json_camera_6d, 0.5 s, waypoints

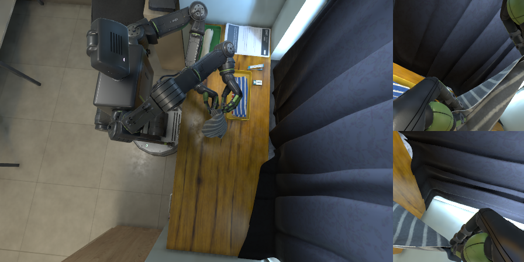R 114 -90 805, -44 86 27, 87 48 -10, 0, tips 14 42 124, 21 50 126, 3 52 127, -12 47 122, -27 49 109. L 76 -100 985, 7 100 1, -100 7 0, 0, tips 14 -40 125, 19 -52 126, 4 -50 125, -13 -46 122, -28 -49 110. Base. Camera 1922, 0 -20 -98
{"right": {"position": [0.114, -0.090, 0.805], "rotation": [0.215, -0.192, 0.958, 0.873, 0.478, -0.100], "gripper": 0.000, "thumb": [0.014, 0.042, 0.124], "index": [0.021, 0.050, 0.126], "middle": [0.003, 0.052, 0.127], "ring": [-0.012, 0.047, 0.122], "little": [-0.027, 0.049, 0.109]}, "left": {"position": [0.076, -0.100, 0.985], "rotation": [0.004, 0.010, -1.000, -0.997, 0.073, -0.003], "gripper": 0.000, "thumb": [0.014, -0.040, 0.125], "index": [0.019, -0.052, 0.126], "middle": [0.004, -0.050, 0.125], "ring": [-0.013, -0.046, 0.122], "little": [-0.028, -0.049, 0.110]}, "base": [0.000, 0.000, 0.000]}

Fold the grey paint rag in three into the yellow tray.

{"right": {"position": [0.114, -0.090, 0.807], "rotation": [0.215, -0.220, 0.952, 0.881, 0.464, -0.091], "gripper": 0.000, "thumb": [0.017, 0.063, 0.114], "index": [0.020, 0.036, 0.119], "middle": [0.005, 0.043, 0.122], "ring": [-0.012, 0.048, 0.122], "little": [-0.027, 0.050, 0.109]}, "left": {"position": [0.079, -0.107, 0.984], "rotation": [-0.004, 0.018, -1.000, -1.000, 0.030, 0.005], "gripper": 0.000, "thumb": [0.018, -0.065, 0.115], "index": [0.019, -0.037, 0.120], "middle": [0.005, -0.044, 0.123], "ring": [-0.013, -0.046, 0.122], "little": [-0.028, -0.049, 0.110]}, "base": [0.000, 0.000, 0.000]}
